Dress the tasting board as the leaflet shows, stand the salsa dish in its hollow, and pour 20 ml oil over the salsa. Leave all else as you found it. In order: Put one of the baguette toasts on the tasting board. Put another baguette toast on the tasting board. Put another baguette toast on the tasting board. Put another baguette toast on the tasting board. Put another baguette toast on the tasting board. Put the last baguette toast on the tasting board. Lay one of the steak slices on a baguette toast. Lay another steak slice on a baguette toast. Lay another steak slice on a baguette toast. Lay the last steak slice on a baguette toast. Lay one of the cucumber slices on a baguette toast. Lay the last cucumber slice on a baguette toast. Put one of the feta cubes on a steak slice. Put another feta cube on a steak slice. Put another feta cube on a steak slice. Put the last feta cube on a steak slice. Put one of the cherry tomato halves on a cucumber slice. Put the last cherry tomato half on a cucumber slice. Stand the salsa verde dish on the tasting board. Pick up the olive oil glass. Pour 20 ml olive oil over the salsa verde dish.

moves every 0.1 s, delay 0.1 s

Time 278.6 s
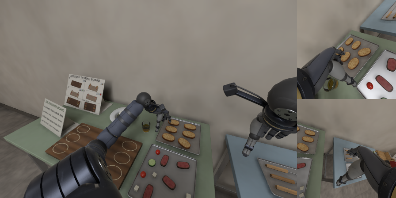C530 R580572315500600500577500563096t515488623i521606624m504606625r487607622l472604602e608536233 L526620382513597482426497433072t515512623i515395624m506456574r490460566l479461560e446613335

L547512493504504501500
L542509492504504501500e528500505
L536506492504504501500e522498505
L528504494504503500500e518498504
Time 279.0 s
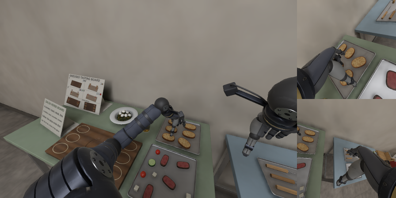C530 R580572315500600500577500563096t515488623i521606624m504606625r487607622l472604602e608536233 L549627379509598485421498438072t515512623i515395624m506456574r490460566l479461560e462614339

L520503495503503500500e513499502
L512501497e508499501
L506500498
hold
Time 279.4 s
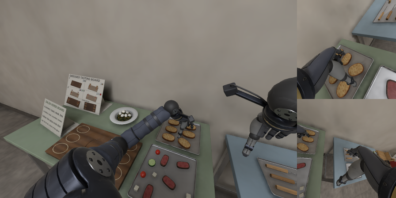C530 R580573315500600500577500563096t515488623i521606624m504606625r487607622l472604602e608536233 L557628377508599488419500441072t515512623i515395624m506456574r490460566l479461560e467614340

hold
hold
hold
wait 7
L500506500t500494502i500512502
